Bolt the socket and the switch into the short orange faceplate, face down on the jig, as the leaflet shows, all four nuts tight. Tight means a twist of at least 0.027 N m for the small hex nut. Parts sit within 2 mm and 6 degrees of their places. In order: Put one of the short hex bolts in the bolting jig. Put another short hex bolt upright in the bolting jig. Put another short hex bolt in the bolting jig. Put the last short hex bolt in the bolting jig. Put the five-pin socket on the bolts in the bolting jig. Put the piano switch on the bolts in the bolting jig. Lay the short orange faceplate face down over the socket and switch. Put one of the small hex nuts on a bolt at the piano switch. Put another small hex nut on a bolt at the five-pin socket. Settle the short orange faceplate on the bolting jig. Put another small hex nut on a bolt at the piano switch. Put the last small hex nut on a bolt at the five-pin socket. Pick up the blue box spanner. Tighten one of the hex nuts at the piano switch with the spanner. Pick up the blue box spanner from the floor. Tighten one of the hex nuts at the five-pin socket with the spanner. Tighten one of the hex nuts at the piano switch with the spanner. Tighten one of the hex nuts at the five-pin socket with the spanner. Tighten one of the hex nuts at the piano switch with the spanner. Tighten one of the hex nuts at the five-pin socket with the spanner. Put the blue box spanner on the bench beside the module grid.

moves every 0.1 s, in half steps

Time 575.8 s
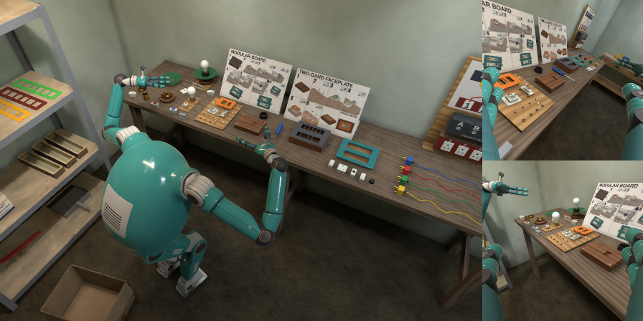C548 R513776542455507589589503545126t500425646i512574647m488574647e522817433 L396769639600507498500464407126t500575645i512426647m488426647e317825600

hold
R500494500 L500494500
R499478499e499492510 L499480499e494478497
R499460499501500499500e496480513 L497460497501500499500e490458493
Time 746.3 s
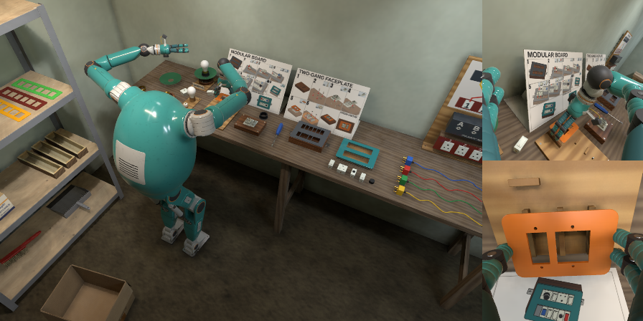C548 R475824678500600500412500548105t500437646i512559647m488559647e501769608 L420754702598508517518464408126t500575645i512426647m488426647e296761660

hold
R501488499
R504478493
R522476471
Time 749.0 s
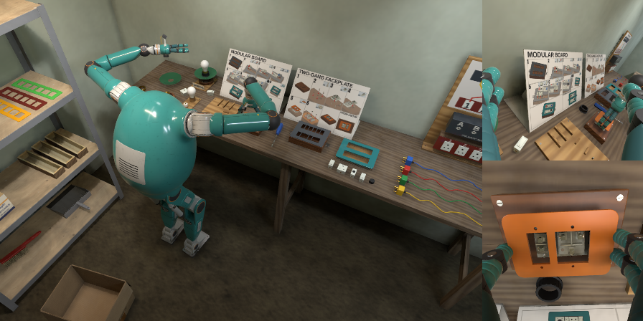C548 R512823629500600499412500547105t500437646i512559647m488559647e534767558 L420754702598508517518464408126t500575645i512426647m488426647e296761660

R500514500
R500512500
R500508500
hold
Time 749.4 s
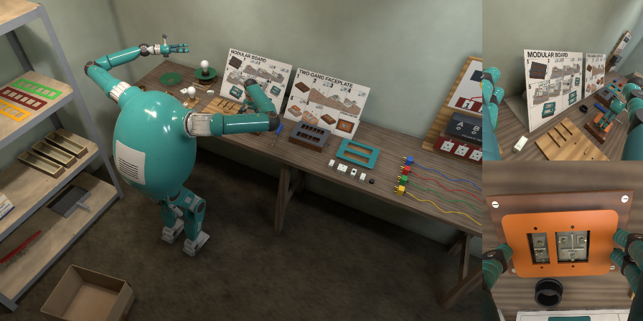C548 R512826629500600499412500547105t500437646i512559647m488559647e534769558 L420754702598508517518464408126t500575645i512426647m488426647e296761660

hold
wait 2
R500502500501502501500
R500504500
R500506500
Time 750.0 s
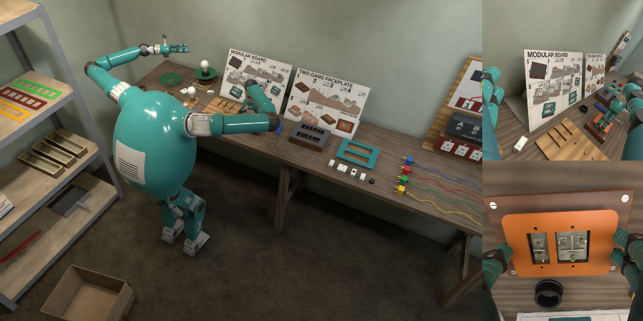C548 R512826629499600500412499548105t500437646i512559647m488559647e534769557 L420754702598508517518464408126t500575645i512426647m488426647e296761660

R500506500
R500504500
R500502500
hold
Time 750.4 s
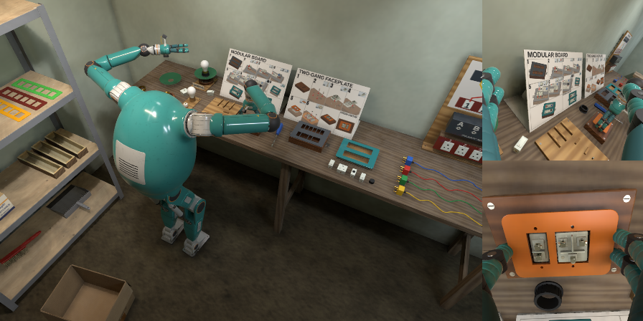C548 R512827629499600500412499548105t500437646i512559647m488559647e534769557 L420754702598508517518464408126t500575645i512426647m488426647e296761660

hold
hold
hold
R500502500
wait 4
R500502500
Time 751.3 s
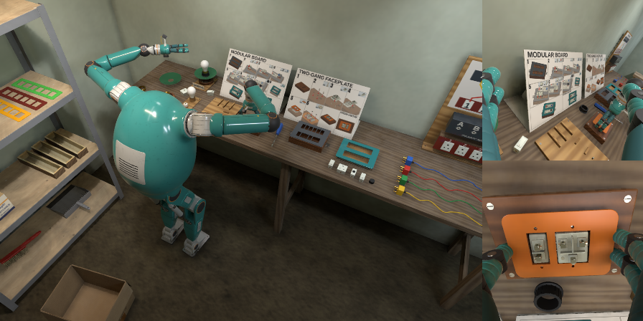C548 R512828629499600500412499548105t500437646i512559647m488559647e534770557 L420754702598508517518464408126t500575645i512426647m488426647e296761660

hold
hold
hold
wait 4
R500502500
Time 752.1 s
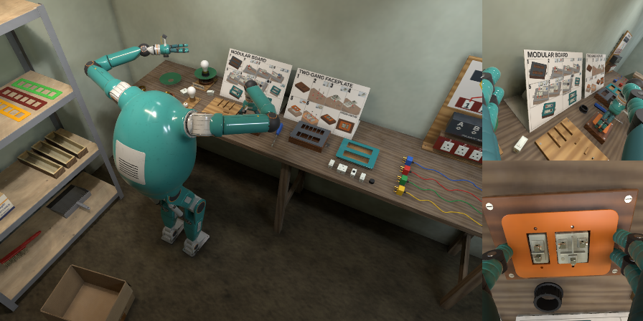C548 R512828629499600500412499548105t500437646i512559647m488559647e534770557 L420754702598508517518464408126t500575645i512426647m488426647e296761660

hold
hold
hold
R500502500
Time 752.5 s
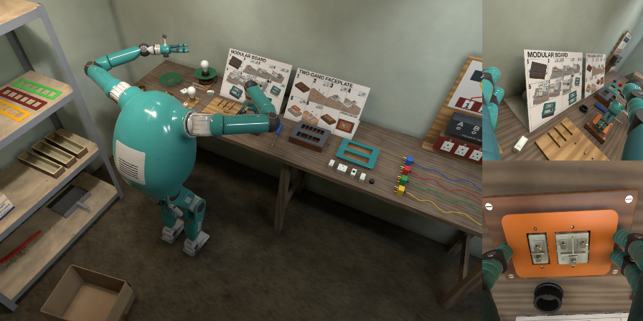C548 R512828629499600500412499548105t500437646i512559647m488559647e534770557 L420754702598508517518464408126t500575645i512426647m488426647e296761660

hold
R500504500
R500504500
hold
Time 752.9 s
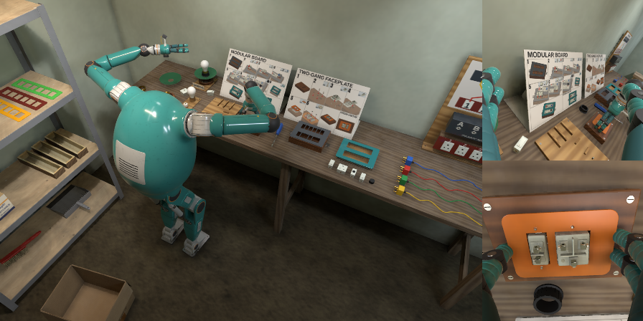C548 R512829629499600500412499548105t500437646i512559647m488559647e534770557 L420754702598508517518464408126t500575645i512426647m488426647e296761660

hold
hold
Rt500508501i500493501m500493501
Rt500503500i500497500m500497500
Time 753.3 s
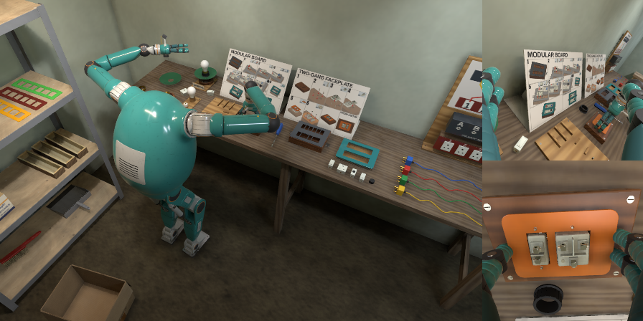C548 R512829629499600500412499548105t500437646i512559647m488559647e534770557 L420754702598508517518464408126t500575645i512426647m488426647e296761660

Rt500499500i500501500m500501500
Rt500498500i500502500m500502500
Rt500497500i500503500m500503500
Rt500497500i500504500m500504500
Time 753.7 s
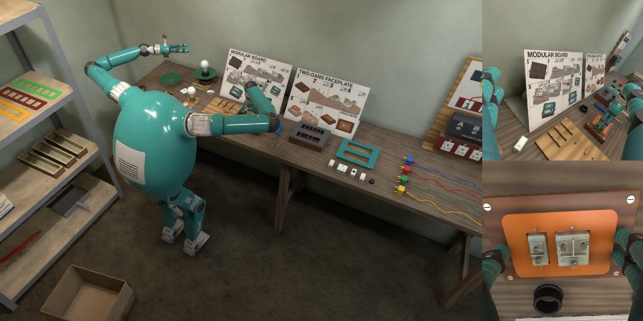C548 R512829629499600500412499548109t500435645i512561647m488561646e534770557 L420754702598508517518464408126t500575645i512426647m488426647e296761660

Rt500497500i500505500m500505500
Rt500499500
hold
Rt500501500
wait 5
R500498500
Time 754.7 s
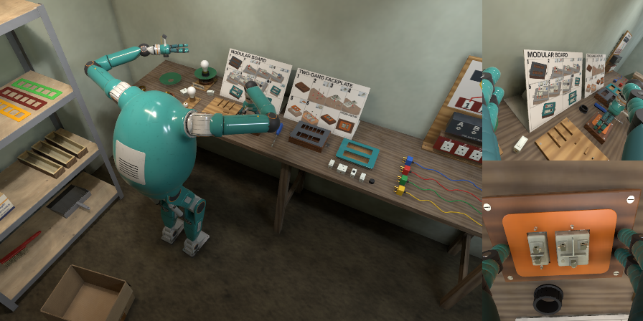C548 R512829629499600500412499548116t500433645i512566647m488566646e534770557 L420754702598508517518464408126t500575645i512426647m488426647e296761660

R500494500
R500484500
R500476500
R500470500
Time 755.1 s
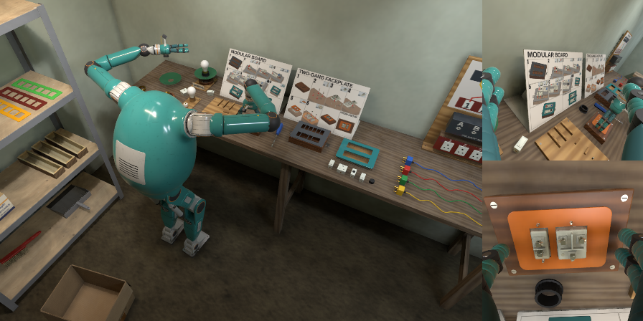C548 R512825629499600500412499548116t500433645i512566647m488566646e534769557 L420754702598508517518464408126t500575645i512426647m488426647e296761660

R500470500
R500480500
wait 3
Rt500499500i500501500m500501500
Rt500497500i500503500m500503500
Rt500494500i500506500m500506500
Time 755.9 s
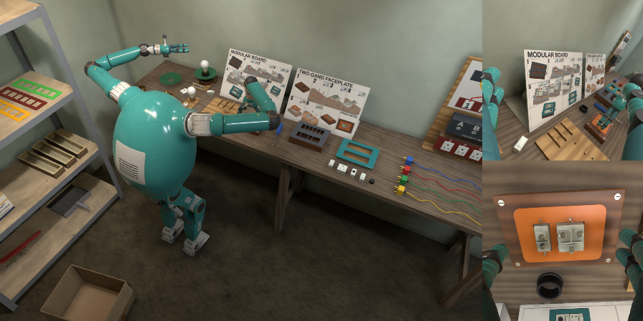C548 R512822629499600500412499548119t500432645i512567647m488567646e534767557 L420754702598508517518464408126t500575645i512426647m488426647e296761660

Rt500493500i500507500m500507500
hold
hold
hold
hold
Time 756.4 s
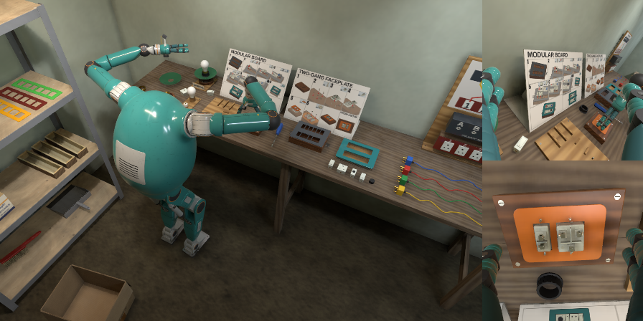C548 R512822629499600500412499548126t500425645i512574646m488574646e534767557 L420754702598508517518464408126t500575645i512426647m488426647e296761660

R492492503503508497500t500503500i500497500m500497500
R478488506508518497500t500512500i500489500m500488500
R454488511517536497500t500512500i500488500m500488500
R431490514524554498500t500511500i500489500m500488500e499504507
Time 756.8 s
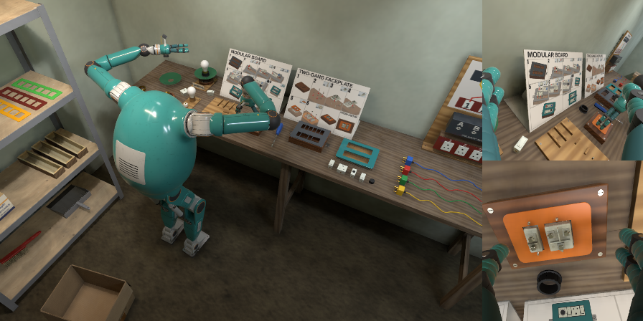C548 R507820630502600506420498560113t500434646i512565647m488564647e534767558 L420754702598508517518464408126t500575645i512426647m488426647e296761660

R414492521527566501500t500508500i500489500m500488500
R406494524526572505500t500506500i500489500m500488500
R403498526514576511500t500505500i500489500m500488500
R402502528503578517500t500505500i500489500m500488498
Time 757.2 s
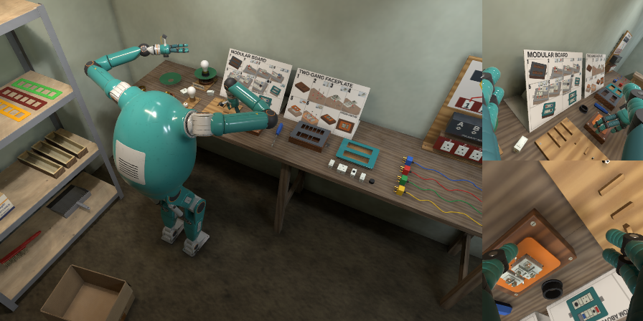C548 R488818635507598520461484591092t500443646i512552647m488550647e531772567 L420753702598508517518464408126t500575645i512426647m488426647e296761660

R405506531491576519500t500507500i500489495m500488493
R410512531481572520500t500508500i500488491m500487488e447506596
R421534525476564516500t500509499i500487484m500488486e451506578
R440554520480552512500t500509496i500488488m500490490e455526553
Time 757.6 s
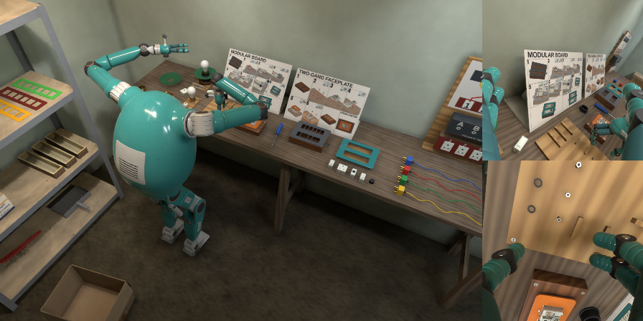C548 R468822641502600506515494599067t500451646i512536638m488534636e520776587 L420753702598508517518465408126t500575645i512426647m488426647e296761660

R466554509487530507500t500509492i500489492m500490495
R489540503t500509489i500490498m500491499
R500520500t500512487i500487499m500488499
R500508500t500511491i500489500m500490500
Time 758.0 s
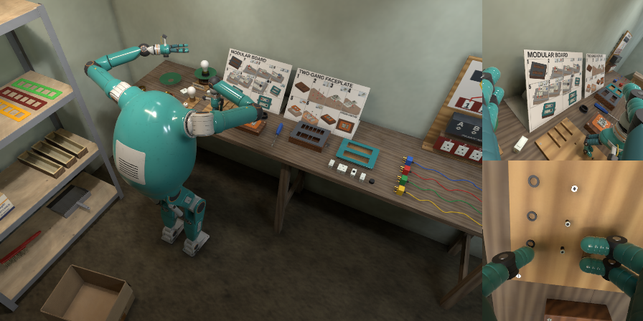C548 R463831642500600500528500596041t500464634i512523631m488522631e516781590 L420754702598508517518464408126t500575645i512426647m488426647e296761660

Rt500509495i500495500m500495500
R500500500t500506499i500496500m500496500
Rt500505500
Rt500508500
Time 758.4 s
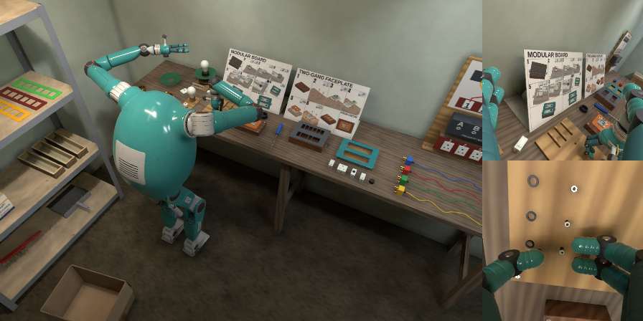C548 R463831642500600500528500596025t500474630i512516631m488516631e516781590 L420754702598508517518464408126t500575645i512426647m488426647e296761660

hold
Rt500506500
Rt500505500
Rt500500499i500499500m500499500
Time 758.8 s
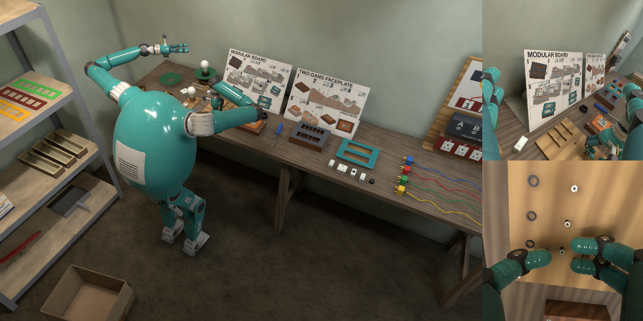C548 R463831642500600500528500596017t500481630i512515630m488515630e516781590 L420754702598508517518464408126t500575645i512426647m488426647e296761660

Rt500503498i500496499m500497499
Rt500501500i500499500m500499500
Ri500501500m500501500
Rt500501501
hold
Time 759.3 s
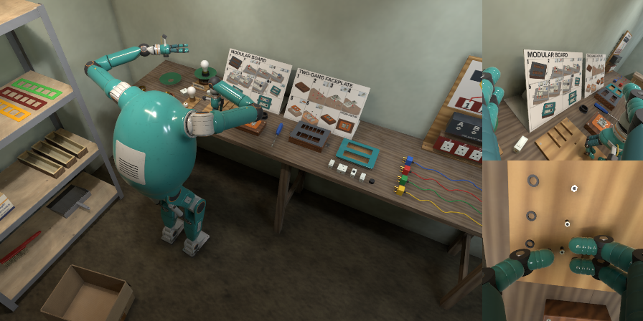C548 R463831642500600500528500596014t500483629i512514630m488514630e516781590 L420754702598508517518464408126t500575645i512426647m488426647e296761660

hold
R501512499500498500500
R503522497t500502499i500499500m500499500
R503522497500498500500t500504500i500497500m500497500
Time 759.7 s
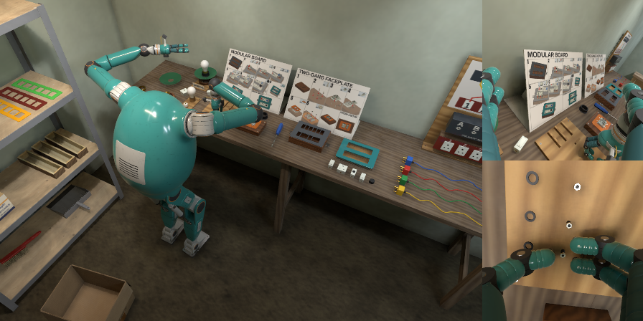C548 R464833642500600500527500596014t500484629i512515630m488515630e516782589 L420754702598508517518464408126t500575645i512426647m488426647e296761660

R501516501t500502500i500499500m500499500
Rt500501500
Ri500499500m500499500
hold
Ri500499500m500499500
Rt500501500
hold
Ri500499500m500499500
hold
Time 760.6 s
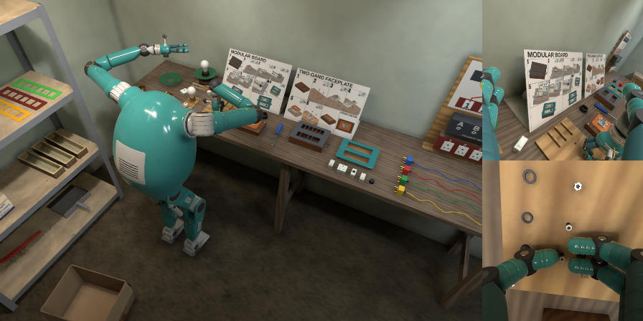C548 R464835642500600500526500596008t500487629i512512630m488512630e516783589 L420754702598508517518464408126t500575645i512426647m488426647e296761660

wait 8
R500502500
hold
hold
hold
hold
R501498499
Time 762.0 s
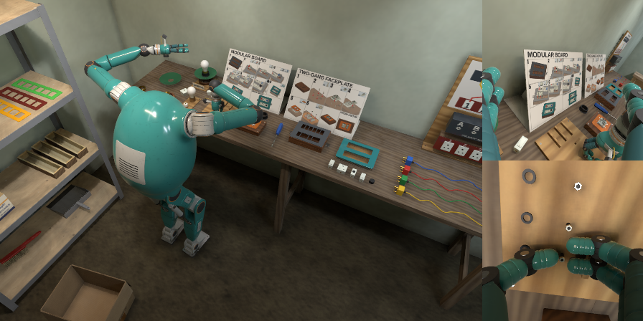C548 R464836642500600500526500596008t500487629i512512630m488512630e516784589 L420754702598508517518464408126t500575645i512426647m488426647e296761660

hold
R500500500
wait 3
R501500499499500501500
hold
